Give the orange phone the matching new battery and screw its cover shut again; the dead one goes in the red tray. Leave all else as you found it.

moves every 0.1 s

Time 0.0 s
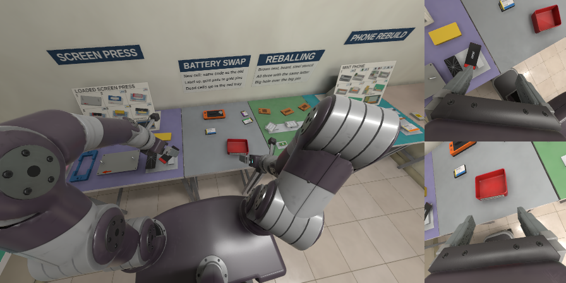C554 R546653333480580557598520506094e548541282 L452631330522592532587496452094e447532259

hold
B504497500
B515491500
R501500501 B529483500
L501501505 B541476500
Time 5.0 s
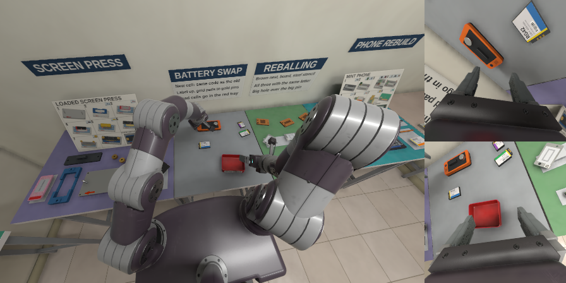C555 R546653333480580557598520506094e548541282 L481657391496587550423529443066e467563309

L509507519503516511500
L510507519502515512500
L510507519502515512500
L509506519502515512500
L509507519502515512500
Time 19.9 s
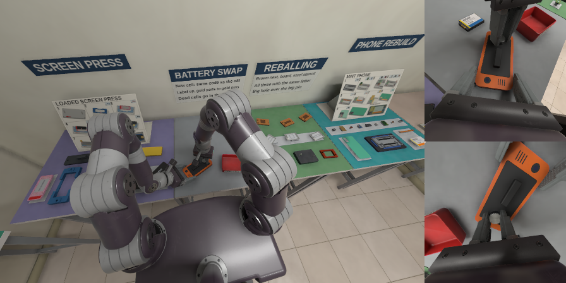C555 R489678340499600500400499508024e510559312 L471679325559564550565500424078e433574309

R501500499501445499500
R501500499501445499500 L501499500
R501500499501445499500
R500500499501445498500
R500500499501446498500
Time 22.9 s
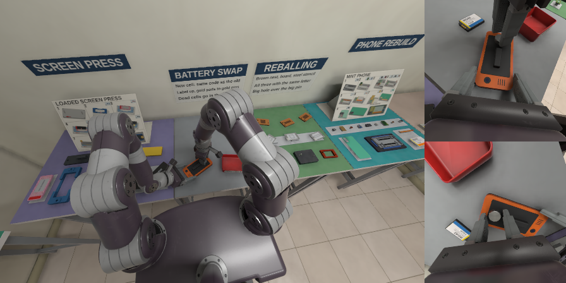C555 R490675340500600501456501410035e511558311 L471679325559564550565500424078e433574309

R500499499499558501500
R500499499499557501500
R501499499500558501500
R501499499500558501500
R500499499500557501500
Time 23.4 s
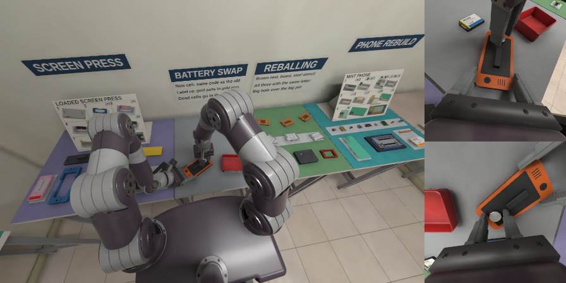C555 R490675340500600501400500492035e511558311 L471679325559564550565500424078e433574309

R500500499499558501500
R501500499499558501500
R501499499499558501500
R501499499500558501500
R500500500500556501500
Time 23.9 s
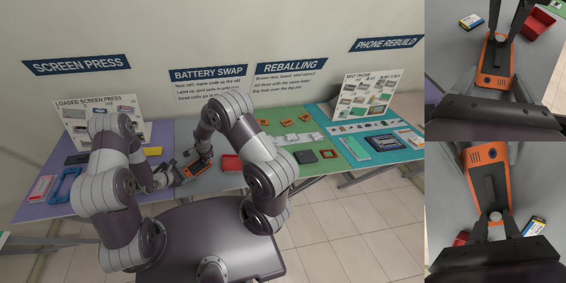C555 R490675340500600500434500576035e511558311 L471679325559564550565500424078e433574309

R500504499500543500500
R500508499500530500500
R501506499500522500500
R501502499500516501482
R500500500500490500500
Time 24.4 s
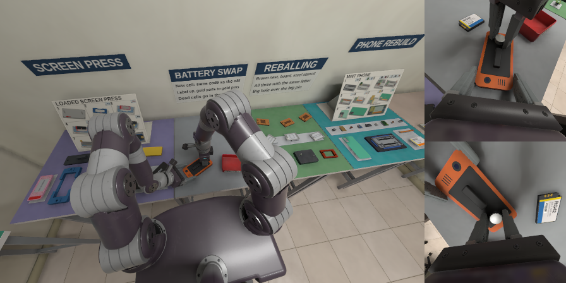C555 R490678340500600500484500599032e510559312 L471679325559564550565500424078e433574309

R500500499500462500500
R501500499501447499500
R501500499501444499500
R500500499500445499500
R500500499500444500500
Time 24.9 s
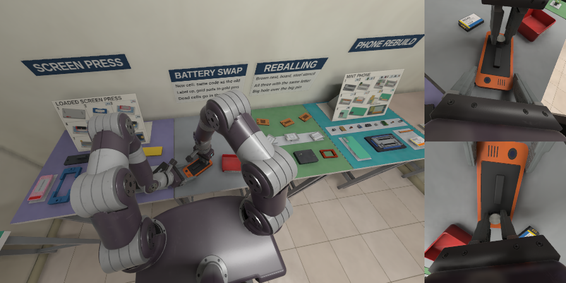C554 R489678340500600500411500546025e510559312 L471679325559564549564500424078e433574309

R500500499500445500500
R500500499501445499500
R500500499501445499500
R500500499501445499500
R500500499500444499500
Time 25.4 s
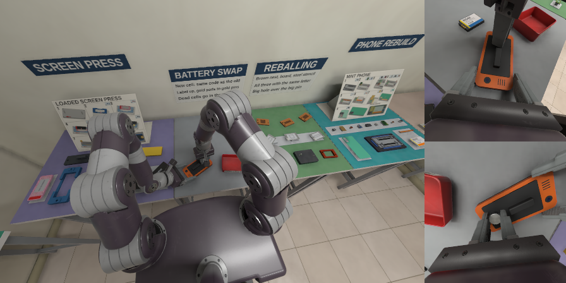C555 R490678340499600500408499461025e510559312 L471679325559564550565500424078e433574309

R500500499500444499500
R500500499501445499500
R500500499501446499500
R500500499501445499500
R500500499501445499500
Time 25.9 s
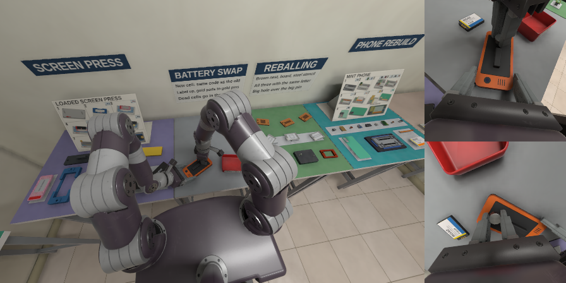C555 R490678340500600499493499400025e510559312 L471679325559564550565500424078e433574309

R500500499501445499500
R500500499502446500500
R500500498501445500500
R500500498501445500500
R500500498501445500500
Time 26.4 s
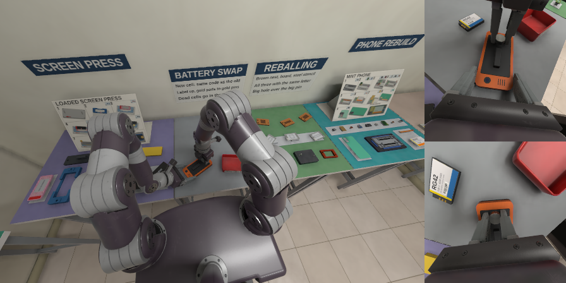C555 R490678340500600500579500439025e510559312 L471679324559564550565500424078e433574309

R500500498501448500500
R500500498501467500500
hold
hold
hold
R500500498500508500510
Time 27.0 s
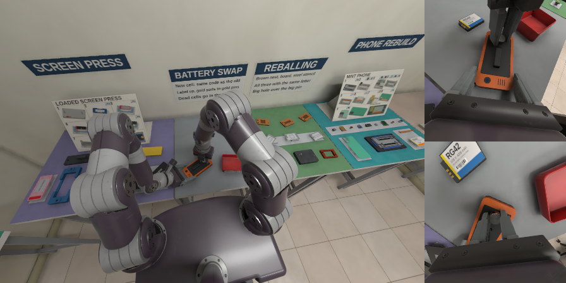C555 R490678340500600501597500474025e510559312 L471679325559564550565500424078e433574309

R500499498499517501500
R500495498499521501500
R501491499500523501500
R501492500500535500500
R501496500500549500500
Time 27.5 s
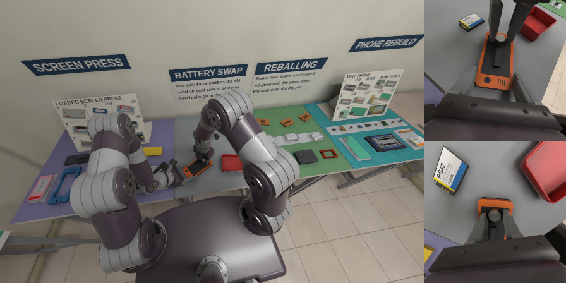C555 R490676340499600500583501444035e511558311 L471679325559564550565500424078e433574309

R500499499499556501500
R500500499499558501500
R501499499499558501500
R501499499500558500500
R500499499500558500500
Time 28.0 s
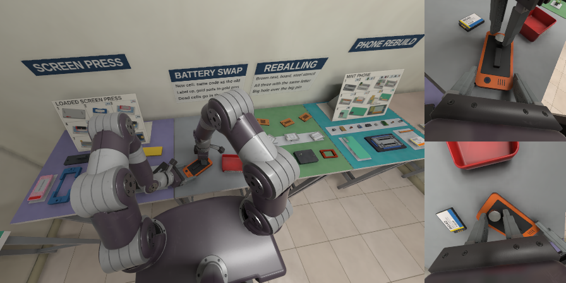C555 R490675340500600500487500401035e511558311 L471679325559564550565500424078e433574309

R500500499499559501500
R500499499499558501500
R501499499500558501500
R501499499500558501500
R501500499500558501500
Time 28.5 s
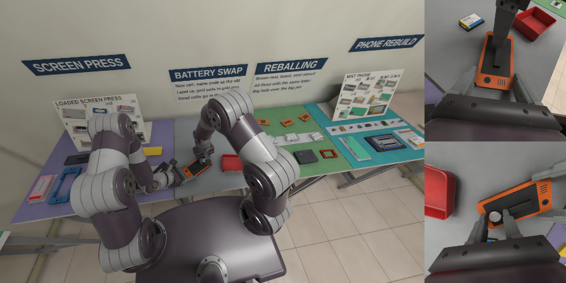C555 R490675340500600501407500462035e511558311 L471679325559564550565500424078e433574309

R500500500499557501500
R500499499499557501500
R500499499499558501500
R501499499500558501500
R501499500500558501500
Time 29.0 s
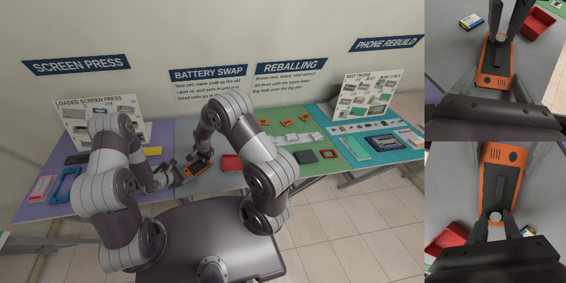C555 R490675340500600500420500561035e511558311 L471679325559564550565500424078e433574309

R501500499500555500500
R500504499499543500500
R500508499500529501500
R500506500500522501500
R501502499500515500482
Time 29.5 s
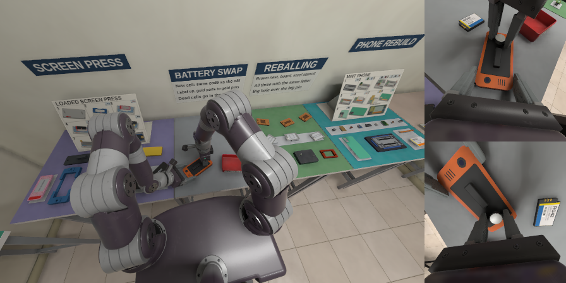C555 R490678340500600500479500598035e510559312 L471679325559564550565500424078e433574309

R501499499500490500500
R501499499501463500500
R500499499501448499500
R500499499501445499500
R500499499500445499491
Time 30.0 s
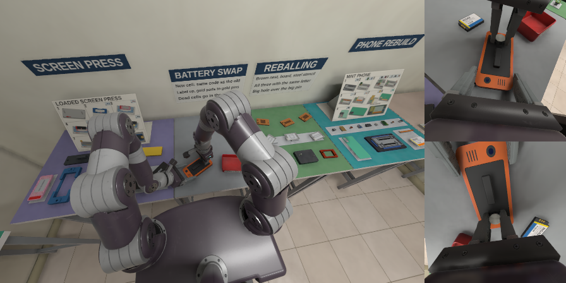C555 R490678340500600500428500570024e510559312 L471679325559564549565500424078e433574309

R500499499500445500500
R501499499500445499500
R501499499501445499500
R500499499501446499500
R500499499500445499500
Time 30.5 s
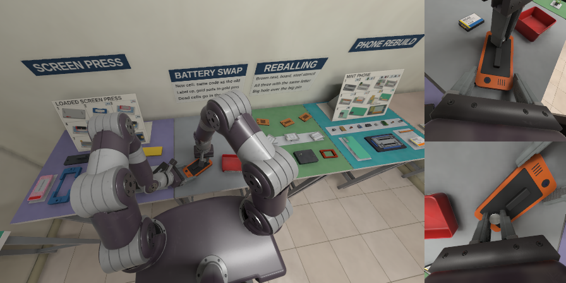C555 R490678340499600501402499479024e510559312 L471679325559564550565500424078e433574309

R500499499500445499500
R500499499501445499500
R500499499501445499500
R500499499501444499500
R500500499502445499500
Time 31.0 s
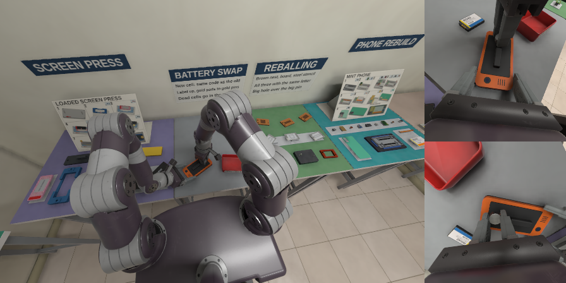C555 R490678340499600499465499406024e511560312 L471679325559564550565500424078e433574309

R500500499502446499500
R500499498502445499500
R500500498501445499500
R500500498501445500500
R500500499501445500500
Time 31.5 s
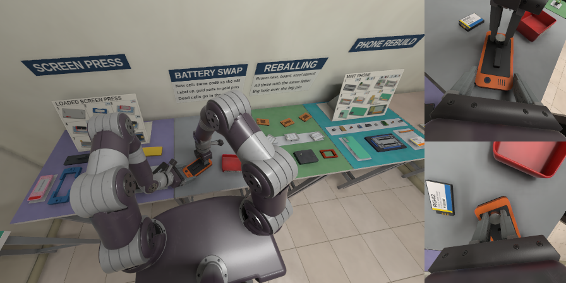C555 R490678340500600500558500418024e510560312 L471679325559564550565500424078e433574309

R500500498501445500500
R500500498501448500500
R500500498501466500500
hold
hold
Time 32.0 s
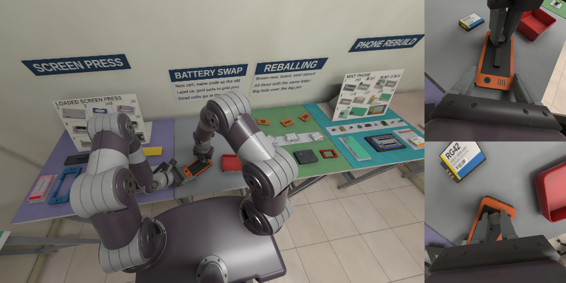C555 R490678340500600501597500474024e510560312 L471679325559564550565500424078e433574309

hold
R501499498500508501511
R501498498499516501500
R500494498499521501500
R500491500500524501500
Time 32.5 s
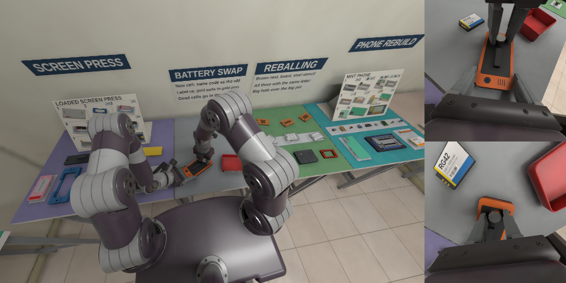C555 R489676340500600500588500453035e511559311 L471679325559564550565500424078e433574309

R500493499500536500500
R501497499500549500500
R501499499499555501500
R501499499499557501500
R500499499499557501500
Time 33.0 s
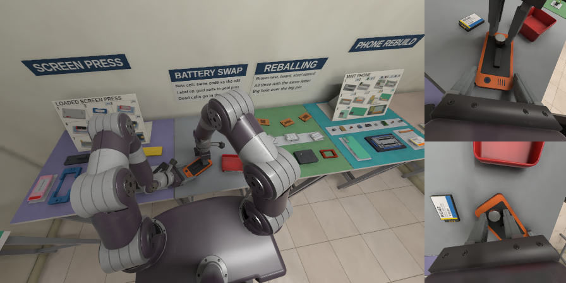C555 R490675340500600500527500404035e511558311 L471679325559564550565500424078e433574309

R500499500500557500500
R501499500500558500500
R501499499500559501500
R500500499500558501500
R500500499499558501500
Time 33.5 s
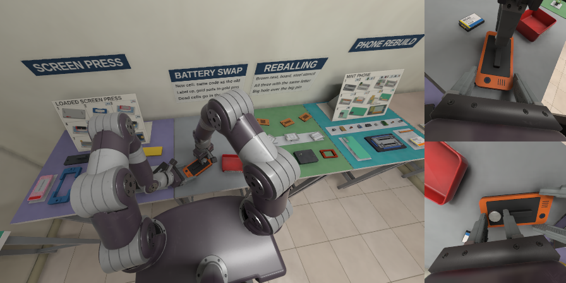C555 R489675340500600501424500435035e511558310 L471679325559564550565500424078e433574309

R500499499499557501500
R501499499500558501500
R501499499500558501500
R501499499499557501500
R500499499499557501500
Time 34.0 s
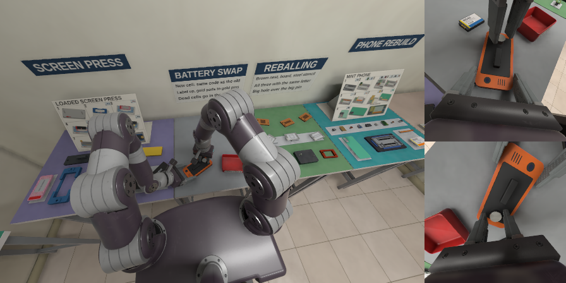C555 R490675340500600500405500533035e511558311 L471679325559564550565500424078e433574309

R500499499500558501500
R500499499500559501500
R501500499500556501500
R501504500500542500500
R501508500500529500500
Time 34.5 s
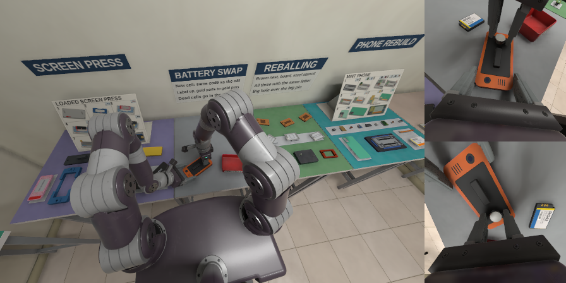C555 R490676340500600500468500595035e511558311 L471679325559564550565500424078e433574309

R500506499500522501500
R500501499500515501482
R500499499500490500500
R501499499500463499500
R501499499501448499500
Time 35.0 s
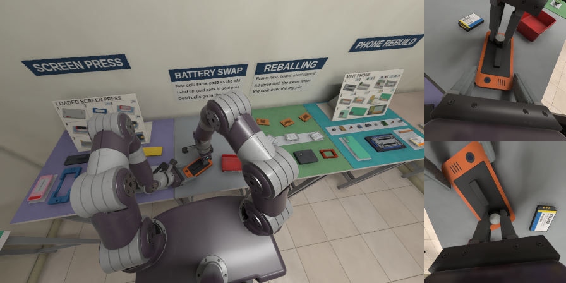C555 R490677340500600500452500588024e510559312 L471679325559564549565500424078e433574309

R501499499501445499500
R500499499500445499490
R500499499500445500500
R500499499500445499500
R500499499501445499500 L500499499500500500500
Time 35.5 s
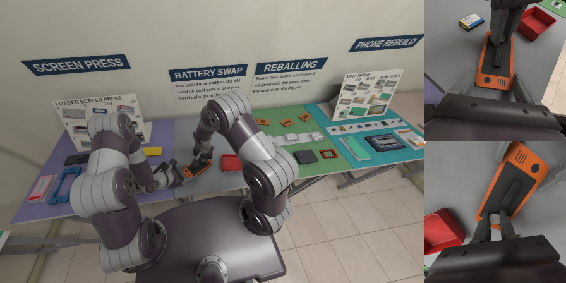C555 R489677340500600500400500508023e510559312 L471679325559564550565500424078e433574309

R500499499501445499500
R500499499500445499500
R501499499500445499500
R501499499501445499500
R501499499501446499500
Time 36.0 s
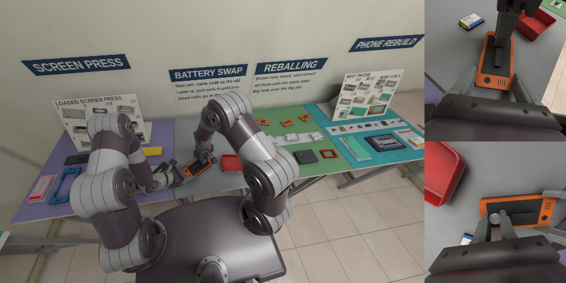C555 R490677340499600500431499427023e511559312 L471679325559564550565500424078e433574309

R500499499501446499500
R500499499501446499500
R500498499502445499500
R500498499502445499500
R500498499501445499500
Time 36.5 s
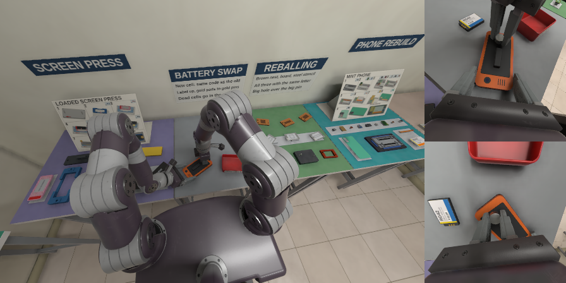C555 R490677340500600500532500405023e511559311 L471679324559564550565500424078e433574309

R500498499501445500500
R500497499501445500500
R500497499501445500500
R500497499501448500500 L501500500
R500498499501467500500
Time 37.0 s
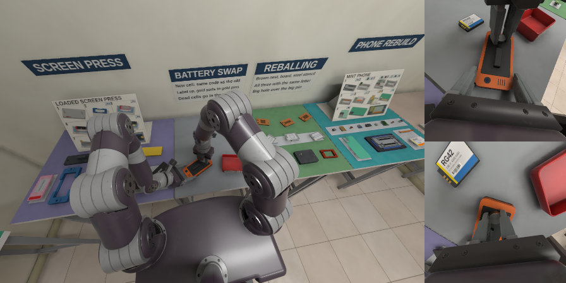C555 R490677340500600500593500463023e511559311 L471679325559564550564500423078e433574309

hold
R500498498500498501500
hold
hold
R500499499
R500500499500502501512
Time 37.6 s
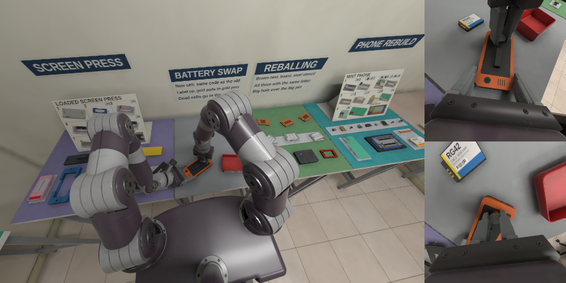C555 R490677340500600500597500475023e510559311 L471679324559564549564500423078e433574309

R500500499500509501500
R500499499500516500500
R500495499500520500500
R500492499500523501500
R501494499500534501500
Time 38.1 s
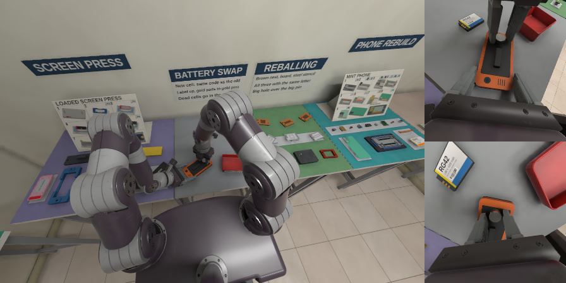C555 R489676340500600501586501449035e511558311 L471679325559564549564500424078e433574309

R501497499499547501500
R501499499499554500500
R500499500499556500500
R500499500500555501500
R500499499500554501500
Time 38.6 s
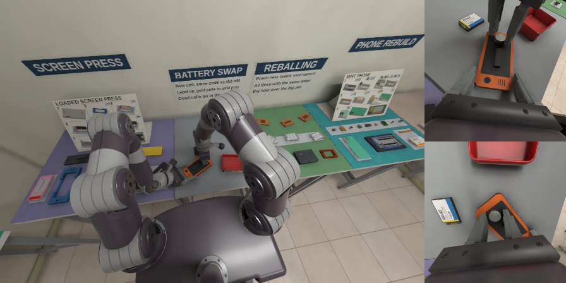C555 R489675340500600500511500401035e511558311 L471679325559564549565500424078e433574309

R501500499499555501500
R501500499499555501500
R500499499500555500500
R500499499500555500500
R500499499499556501500
